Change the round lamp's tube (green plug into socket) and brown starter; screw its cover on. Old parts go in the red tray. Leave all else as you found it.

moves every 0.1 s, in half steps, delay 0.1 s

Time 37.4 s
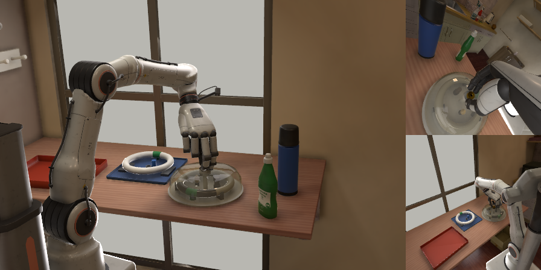C518 R497638603500600500531500405025t521542676i534588678m508589678r486557593l470555585e427558547

Ri500494500m500496500
Ri500494500m500496500
Ri500494500m500496500
Ri500499499m500496500
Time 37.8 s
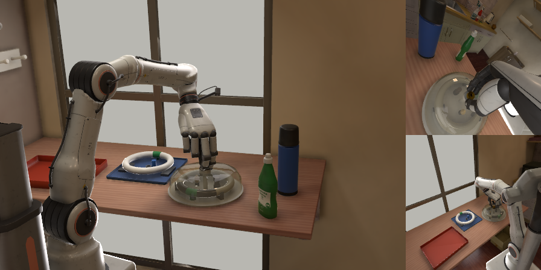C518 R497638603500600500531500405020t521541676i534582679m508584678r486557593l470555585e427558547

Rm500496500
Rm500495500
Rt500504499i499496499m500499499
Rt501511498i498493499m500497498r500501497l500501497
Rt501517496i498491498m500494496r500500496l501500496
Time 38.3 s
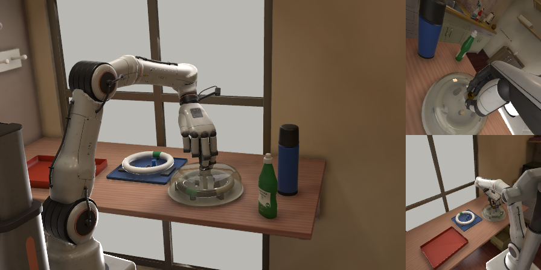C518 R498638603500600500531500405018t521542676i534581678m509581678r486557593l470555585e427558547

Rt501514497r500500496l501501496
Rt501510498i499493498m500495498r500500496l501501496
Rr500501496l501501496
Rr500501496
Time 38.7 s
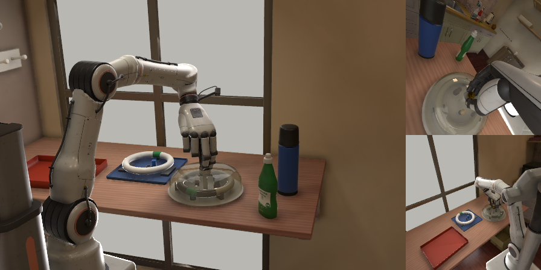C518 R497638603500600500531500405016t521544676i534581678m509581678r486557588l470557579e427558547

Rt501510497r500501496l500501497
R501500498500478500500
R501500498500438500500i498493497r500501496l500501497
R501498498502410501500t501511497l500501497
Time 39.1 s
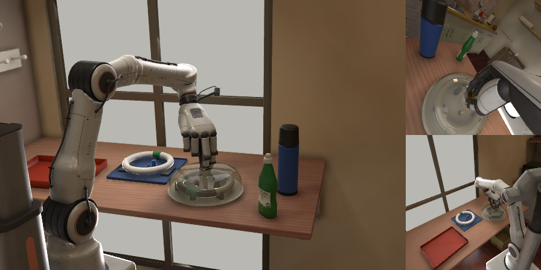C518 R498638603500600500543500410015t521543676i534580678m509581678r486558583l469558576e424556542

R501500498502400501500t501514496i498493497r500501497l500501497
R501500498502398501500t501515496i498491497m500494497r499502498
R499500497502400501500t501516496
R499502497503406499500r499502499
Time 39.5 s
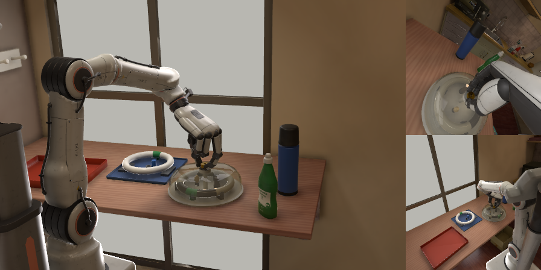C518 R498638603499600499593501462015t522544676i534580678m509580677r486560580l469559572e412551523

R499502497504412500500
R499502497504420502500
R499502497502434501500
R497502497503446499500
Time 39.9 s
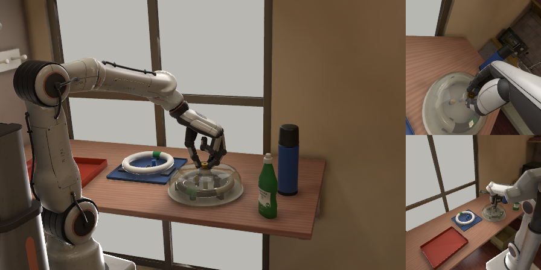C518 R498637603499600499597501525015t522544676i534581678m509580677r485561579l469559572e404552512

R497504497504452500500
R496504498504454502500
R498504499501456503500
R498504499501456503500
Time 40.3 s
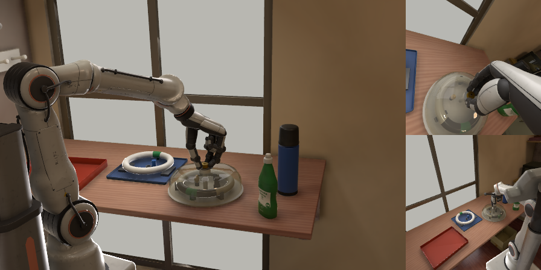C518 R498637603500600500581500558015t522545676i534581678m509581677r485561579l469559572e401552511

R498504499501456503500
R498504499501456503500
R496502498501456503500
R496502498503452503500
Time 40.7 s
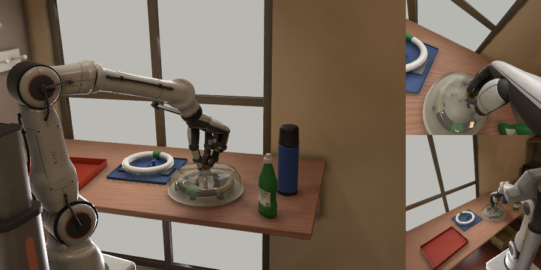C518 R498637603501600499558500582015t521545676i534581678m509581677r485561579l469559572e403552513

R498502499503448503500
R497502501503448503500
R497502501501446503500
R498500499501436503500
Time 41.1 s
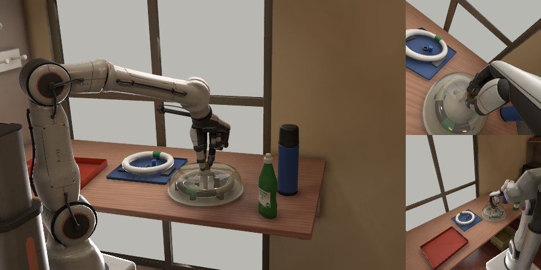C518 R498637604501600500523500597015t521544676i534580678m509581677r485561579l469559572e410551519

R497500501501428503500
R497500501500420504500
R498500499500414504500
R498500499500410504500
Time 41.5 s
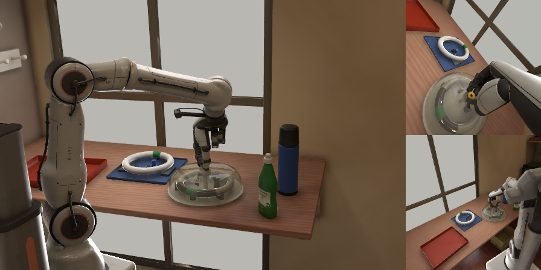C518 R498637604502600500468500595015t521544676i534580678m509580677r485561579l469559572e426553527

R498498499498406504500i498490496m499495498
R499498502498422504500
R499498502498460506500
hold
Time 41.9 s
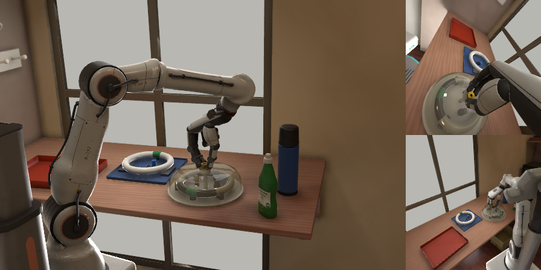C518 R497638604502600501420501560015t522544676i534580678m509580677r485561579l469559572e439558536

hold
R500498500t500513497i498492498m500497499
Rt500505499i499497499m500499500
R502498496500502500500t500499500i500500499m500501500
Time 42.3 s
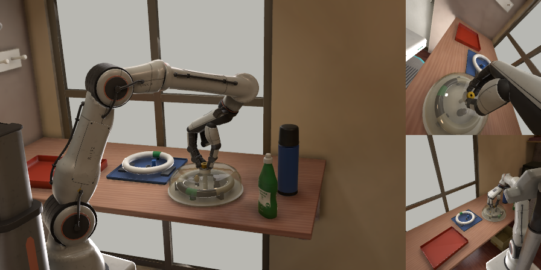C518 R497638603500600500419500559015t522544676i534581678m509580677r485561579l469559572e440558536

R502498496500508500500t500499500i500501500
R502500496500540500500t500498500i500501500m500501500
R500500496498574499500t500497500i500502500m500502500
R498498495499588497500t500495500i500505500m500506500r500499501l500499501
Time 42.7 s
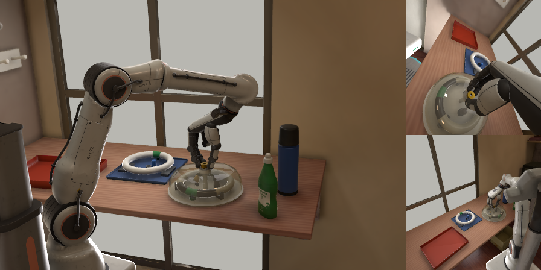C518 R498638603499600499433500574020t522542676i534583678m509583678r485561579l469559572e433556532

R497500497501592498500t500495500i500512499m500512499r500498506l501498505
R499500497502588496500t500498500i499510500m500513500r500498505l501498504
R499500497502580496500t500501500i499506500m500511500r500498509l501498507
R496498498502574496500i500501500m500501500r500500506l501499505
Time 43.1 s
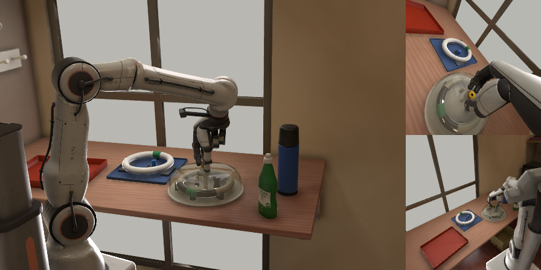C518 R498638603499600499492501600036t522537676i534594678m509596677r486559585l469557577e416552522

R496498498500564496500m500497500r500500505l501500504
R498498499500556496500r500500503l501500502
R498498499500552496500r500500503l500500502
R498500499499552497500r500500502l500500502
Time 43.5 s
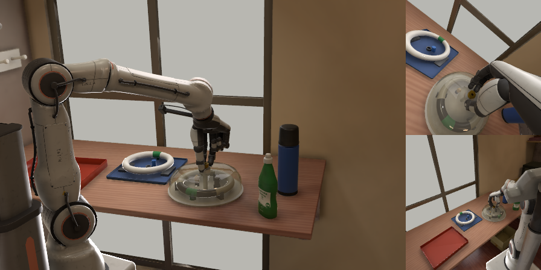C518 R498638603499600500538501592034t522539677i534594678m509594677r486558591l469556582e405551515

R498500499499548497500r500499502l501500502
R498498499499546497500
R500498500499544497500l501499501
R500498500499544497500
